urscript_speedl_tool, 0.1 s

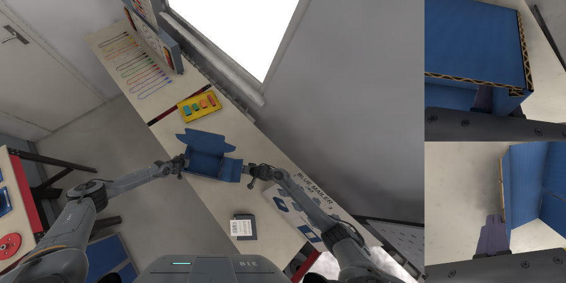R 192 918 163, -35 90 25, -91 -39 13, 0. L -180 941 244, 10 89 45, -98 -1 22, 13. Base. Head 0 69. Camera 966, 0 93 36, 100 0 0

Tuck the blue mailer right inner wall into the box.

speedl(in_tool([0.001, 0.007, 0.023, -0.04, 0.02, -0.03]), a=5) # right
rq_move(241) # right
speedl(in_tool([0.000, 0.000, 0.000, 0.00, 0.00, 0.00]), a=5) # left
rq_move(255) # left
set_base([0.000, 0.000, 0.00])
set_head([0.00, 0.00])
